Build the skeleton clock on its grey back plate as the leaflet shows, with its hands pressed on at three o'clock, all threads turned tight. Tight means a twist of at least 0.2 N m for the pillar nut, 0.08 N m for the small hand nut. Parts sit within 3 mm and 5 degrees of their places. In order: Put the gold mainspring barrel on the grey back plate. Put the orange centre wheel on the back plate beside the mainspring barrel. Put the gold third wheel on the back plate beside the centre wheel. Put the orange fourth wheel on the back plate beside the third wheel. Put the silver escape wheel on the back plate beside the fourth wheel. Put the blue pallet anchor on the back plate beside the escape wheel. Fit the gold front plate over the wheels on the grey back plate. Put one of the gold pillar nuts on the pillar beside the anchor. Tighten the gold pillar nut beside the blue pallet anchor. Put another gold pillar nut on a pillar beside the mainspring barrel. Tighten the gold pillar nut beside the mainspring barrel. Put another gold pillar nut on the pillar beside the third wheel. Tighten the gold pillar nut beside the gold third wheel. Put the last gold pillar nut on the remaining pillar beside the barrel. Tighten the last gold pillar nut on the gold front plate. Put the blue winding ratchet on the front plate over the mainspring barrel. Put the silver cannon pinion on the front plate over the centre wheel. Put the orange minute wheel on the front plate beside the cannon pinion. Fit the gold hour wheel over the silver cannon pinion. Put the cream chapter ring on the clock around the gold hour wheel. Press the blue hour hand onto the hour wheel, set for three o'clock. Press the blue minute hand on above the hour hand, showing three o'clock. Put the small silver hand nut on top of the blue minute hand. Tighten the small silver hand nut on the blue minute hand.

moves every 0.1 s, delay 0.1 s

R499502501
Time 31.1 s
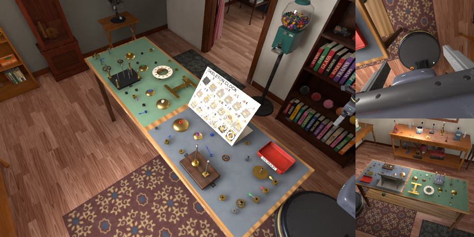C551 R709718424500600500580500560110e744635357

R499499502
R500492502e510490482
R500484502e510481482
R499478501e510477482
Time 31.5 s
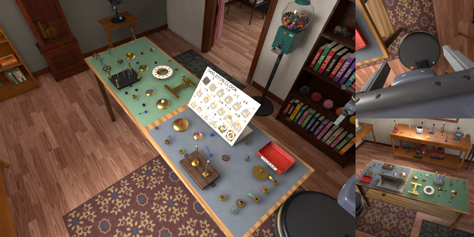C551 R709715424500600500580500560110e744634357

R499474501e510478481
R499477502e510478481
R500480502e510478482
R500481502e510479482
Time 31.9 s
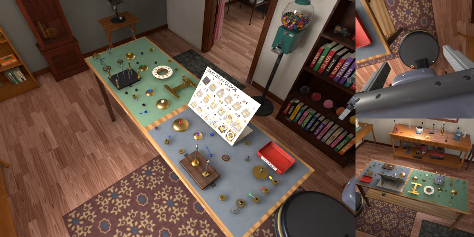C551 R709704424500600500580500560110e745624357

R500481502e510479482
R499483501e510478482
R499488501e509479483
hold
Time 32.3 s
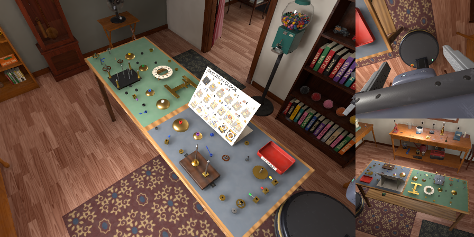C551 R709696424500600500580500560110e744615357

hold
hold
hold
hold
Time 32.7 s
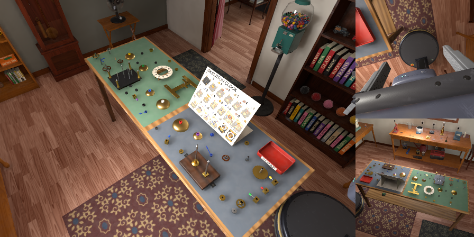C551 R709696424500600500580500560110e744613357

hold
B499502499
B498506497
B496511495
B495515493
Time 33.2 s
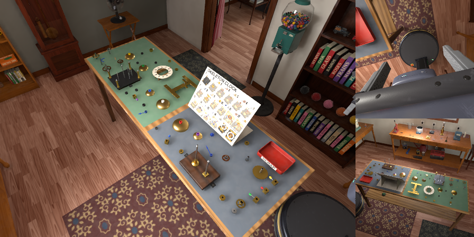C551 R708696423500600500581500559110e744613356

B493518491
B492522489
B490526487
B489531485
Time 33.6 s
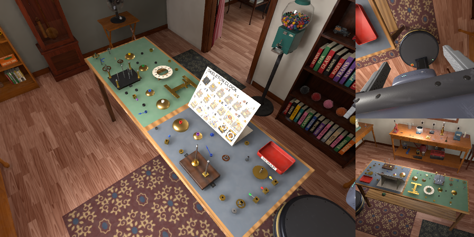C551 R706696417500600500582500557110e740613350

B487534484
B486537482
B485541480
B485544478
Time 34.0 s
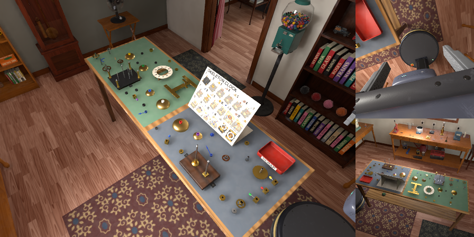C551 R701696406500600500585500552110e732613338

B484547477
B482550476
B481553475
B480556472
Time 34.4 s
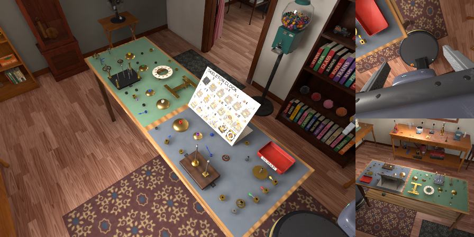C551 R693696391500600500589500546110e720613322

B479559471
B478561471
B478562470
B477566468
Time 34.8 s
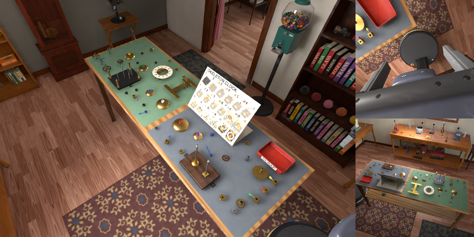C551 R682696374500600500592500538110e703613303

B477566468
B477568467
B476570466
B476569466
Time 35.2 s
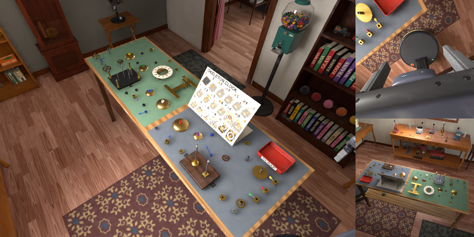C551 R668695356500600500596500529110e682613284

B476570466
B475571465
B475572465
B475572465
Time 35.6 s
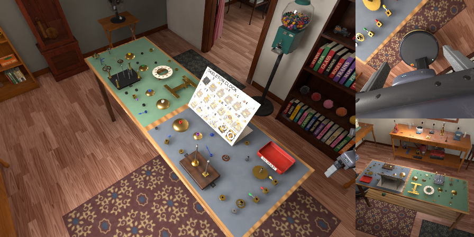C551 R652696339500600500598500519110e658613265

B475572465
B475571466
B476570466
B477571465
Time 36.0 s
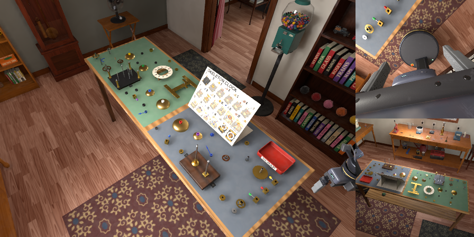C551 R634696323500600500600500509110e632613249

B479571463
B479568466
B478566469
B477563470
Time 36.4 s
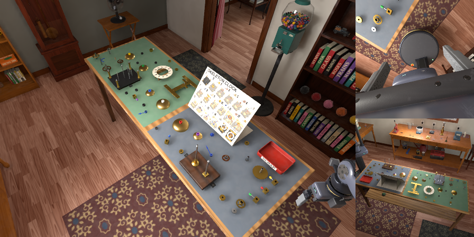C551 R614695310500600501600500498110e605612234

B477561471
B478557473
B479557472
B480555473
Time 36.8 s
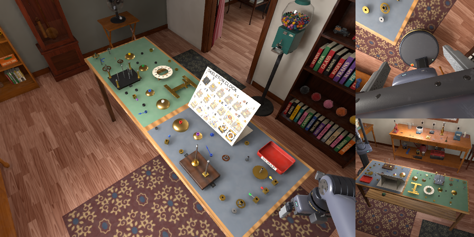C551 R597695300500600501599500490110e579612225

B481551475
B483548477
B484546478
B485543479
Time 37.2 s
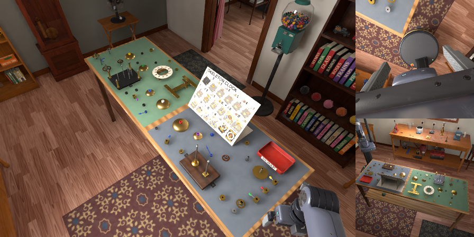C551 R581695293500600501598500482110e558612219

B486538481
B487535483
B488531485
B489528486
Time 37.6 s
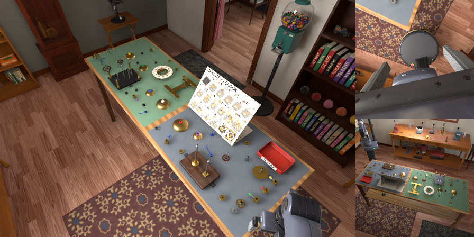C551 R569695288500600501597500477110e541612216

B491524488
B493521490
B494516493
B495512494
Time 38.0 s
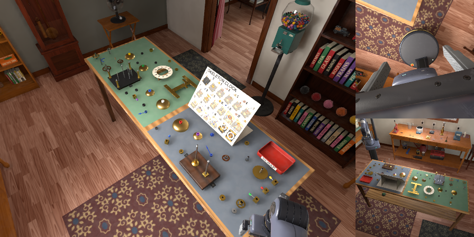C551 R561695286500600501596500473110e530612214

B497507496
B499504498
B501503499
B504506496
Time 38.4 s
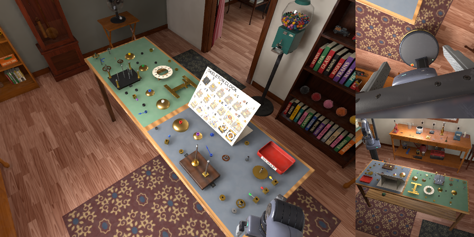C551 R559695285500600501596500472110e526612214

B507512492
B511519488
B516526484
B520531480
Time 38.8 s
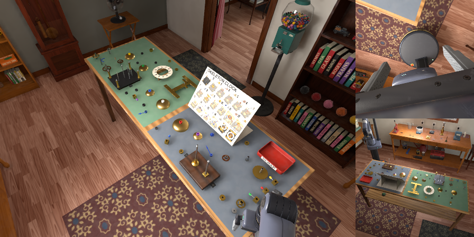C551 R556695290500600500595500470110e523612216

B522535477
B524538474
B527542472
B529546469
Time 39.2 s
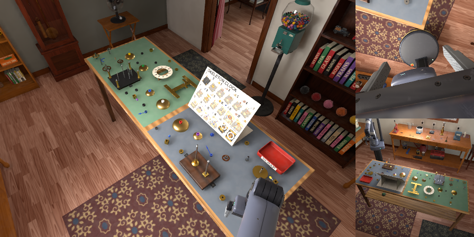C551 R551695300500600501593500463110e512612228

B532550466
B535553463
B536555463
B538558461
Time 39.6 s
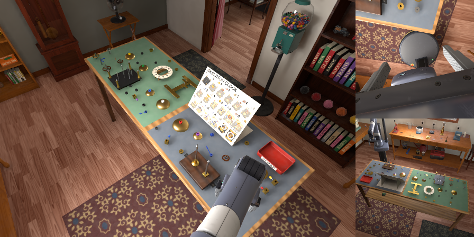C551 R545695317500600500589500454110e499612248

B539560460
B540562458
B539561459
B540562458
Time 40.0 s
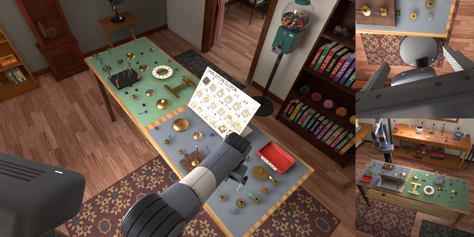C551 R540695337500600500582500443110e486612274

B540561459
B540561459
B537557462
B536556463
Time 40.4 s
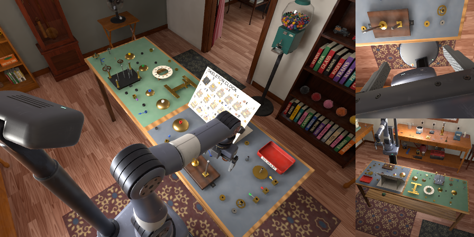C551 R537695358500600500575500434110e476612302

B534554464
B533551465
B530547468
B527542472
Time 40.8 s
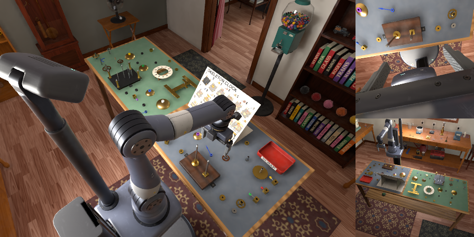C551 R537695375500600500567500426110e470612327

B525539474
B521533478
B518529481
B514523485
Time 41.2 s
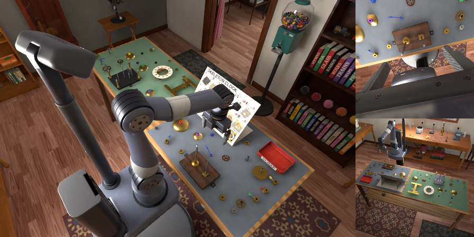C551 R538695388500600500562500421110e467612346

B511518488
B508512492
B504507495
hold
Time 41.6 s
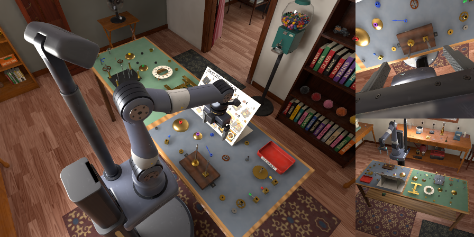C551 R539695394500600500559500419110e467612355

hold
hold
hold
hold
R511510497500501500460
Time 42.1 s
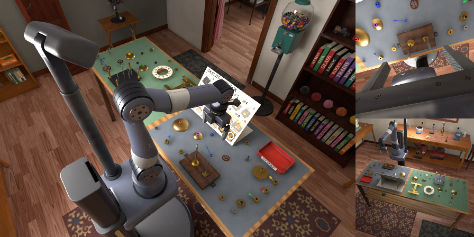C551 R538695393500600500559500419110e467612356

R523521495500502500460
R533529493500503500460
R538533492500503500460
R540535492500503500460
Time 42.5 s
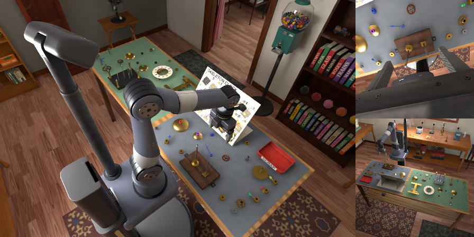C551 R547703392500600500557500418091e475613359

R541536491500503500460
R540534491500503499460
R540535491500503499460
R540535492500503499500
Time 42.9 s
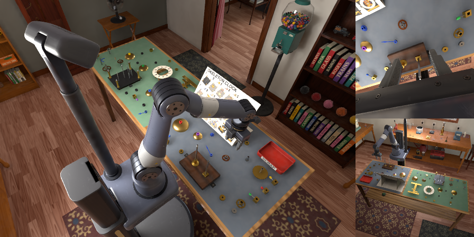C551 R564718388500600500553501415055e495618364

R540535492500503500500
R540535492500503500500
R540535491500503499500
R540535491500503499500
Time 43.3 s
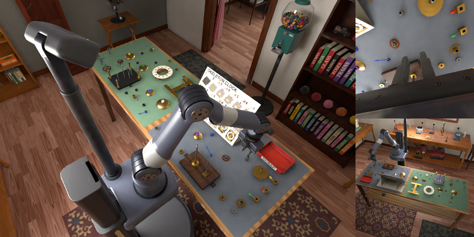C551 R582733384499600500549501413024e514628367

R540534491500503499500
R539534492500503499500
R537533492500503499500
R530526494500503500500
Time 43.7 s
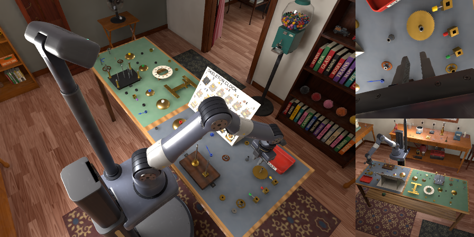C551 R599748381500600500545500411024e531642367

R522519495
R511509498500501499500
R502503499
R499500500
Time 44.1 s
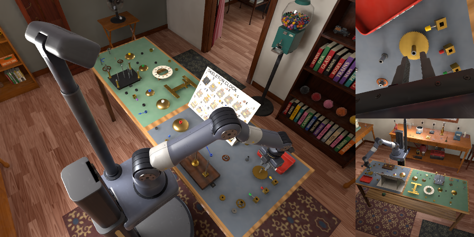C551 R609756379499600500542501409024e539652366

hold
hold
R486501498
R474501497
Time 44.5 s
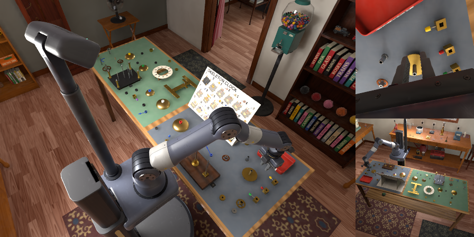C551 R609756379500600500542500409024e539652366

R471501496
R476501497
R486501498
hold
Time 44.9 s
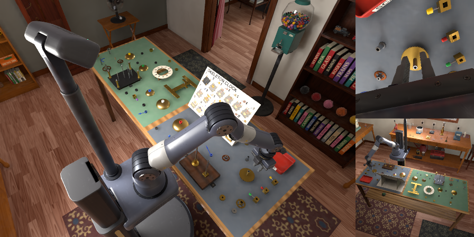C551 R599756377500600500542500409024e534645366

R498501499
hold
R498501499
R491502498
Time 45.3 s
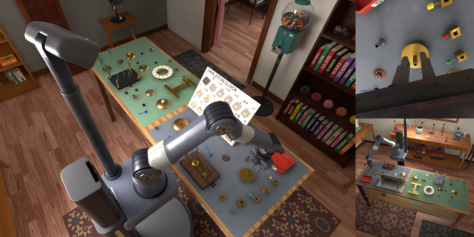C551 R598757377500600500542500409024e533644366

R484504497500499500500
R482504496
R484505496
R491508498
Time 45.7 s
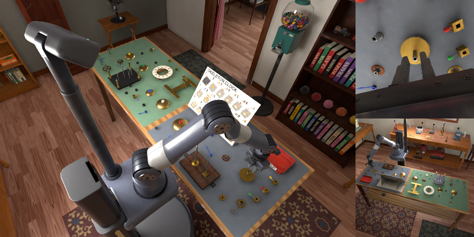C551 R592758376500600500543500410024e531642365

R496511499
R499513500
R500513500
R500513500
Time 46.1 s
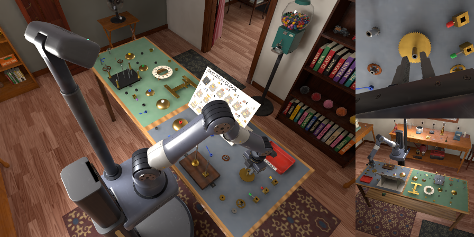C551 R590762376500600500543500410024e532643365

R499511499
R499507499
hold
hold
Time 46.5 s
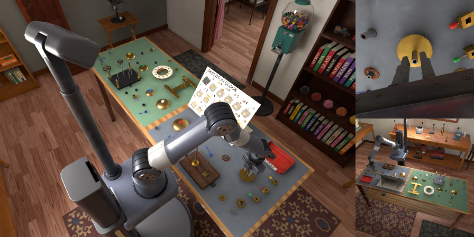C551 R590766376500600500543500410024e534645366

R499501500500500500484
hold
hold
hold
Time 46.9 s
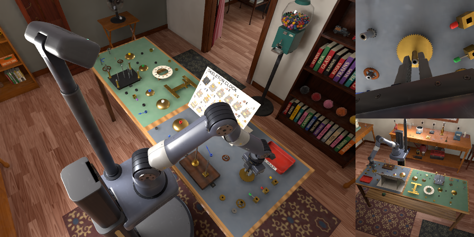C551 R590766376500600500543500410012e534645366

hold
R500501500500500500495
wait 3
R499492500
R499483500
R499478499
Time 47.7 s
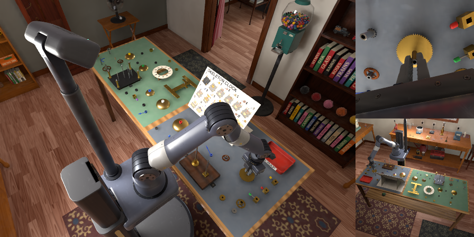C551 R590765376499600500543500410011e534645366

R499477499
R498473500
R496467502
R484465508
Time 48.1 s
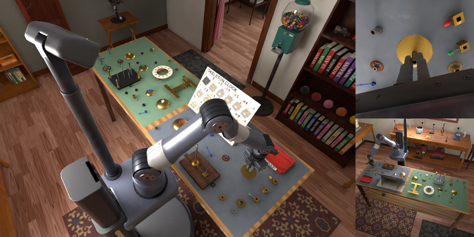C551 R590755376500600500543500410011e529639365

R472465514
R464465519
R462467520
R462467520
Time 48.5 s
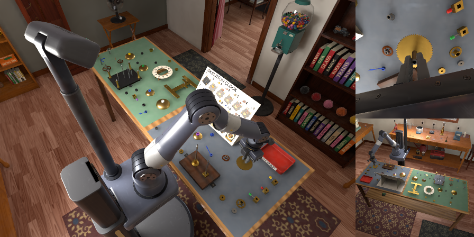C551 R580740381500600500543500410011e516629366

R463467519
R463467519
R463468519
R463468519
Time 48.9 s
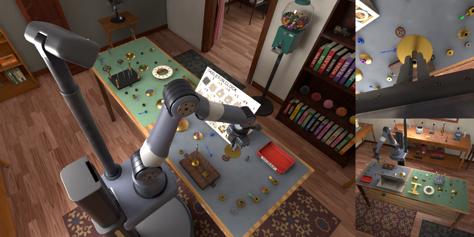C551 R564725390500600500543500410011e498619366

R463468520
R463468520
R463469520
R460476521
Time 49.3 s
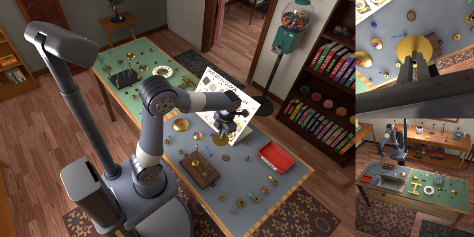C551 R548711399500600500543500410011e482614363

R457486523
R454494525
R455501525
R458511523
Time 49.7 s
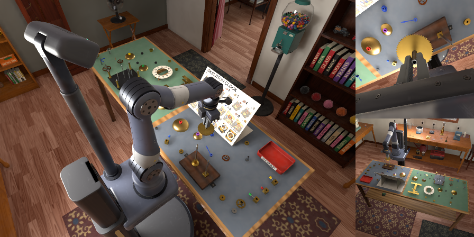C551 R530704409500600500543500410011e470612359

R462521521
R468532518
R474538515
R481535511
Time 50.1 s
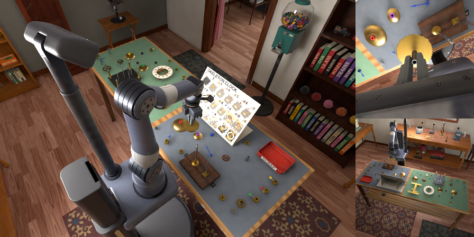C551 R513712418500600500543500410011e468612359

R486526508
R493514504
hold
hold
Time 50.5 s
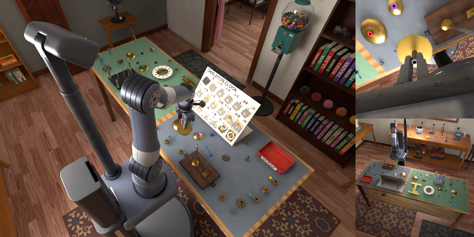C551 R507723422499600500543500410011e471613365

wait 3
R501501499
hold
hold
R500500499
